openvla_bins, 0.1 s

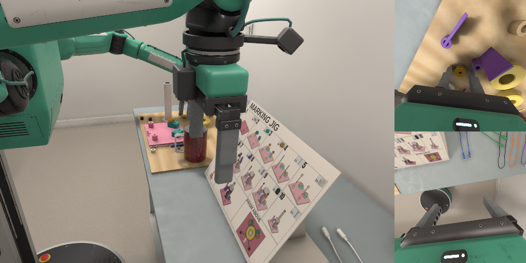R 15 23 393, -2 90 44, 27 43 -86, 110. L -62 -82 1403, -14 94 32, 71 32 -62, 42. Base. Camera 579, 2 -90 -44

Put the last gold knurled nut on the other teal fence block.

128 128 128 128 128 128 255 128 129 128 128 128 128 97 128 128 128
